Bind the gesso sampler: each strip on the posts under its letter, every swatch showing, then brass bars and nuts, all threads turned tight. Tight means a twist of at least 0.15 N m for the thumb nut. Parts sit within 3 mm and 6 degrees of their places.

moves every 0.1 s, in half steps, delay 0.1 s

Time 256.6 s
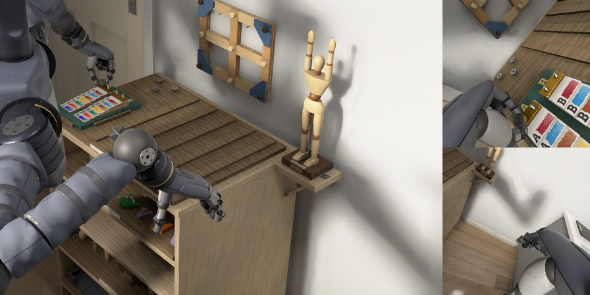C532 R488714530500600500584500554096t515488623i521606624m504606625r487607622l472604602e414693465 L418759762501600501403501477008t516469624i517439625m506455563r490459557l478459552e372643725

L504500499501602502500
L502500499500610500500
L500498500498612501500
L500500500498610501500
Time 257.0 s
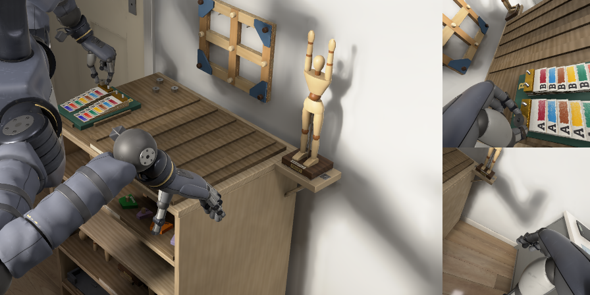C532 R489714530500600500584500554096t515488623i521606624m504606625r487607622l472604602e414693465 L418759762501600500411500545008t516470624i517439625m506455563r490457556l478458551e383651731

L501500498500610500500e536546523
L501498498500610500500
L500498500500582500500
L500498500500538500500
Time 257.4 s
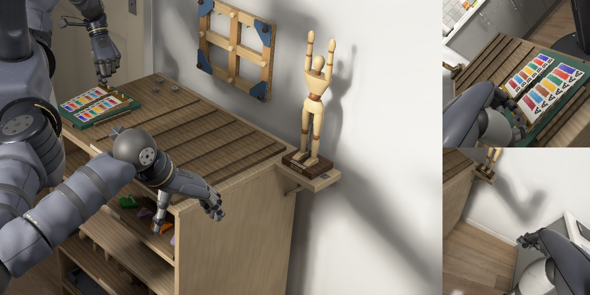C532 R489714530500600500584500554096t515488623i521606624m504606625r487607622l472604602e414693465 L418759761500600500470500596008t516470624i517439625m506455563r490457556l478458551e390659735

hold
hold
hold
hold
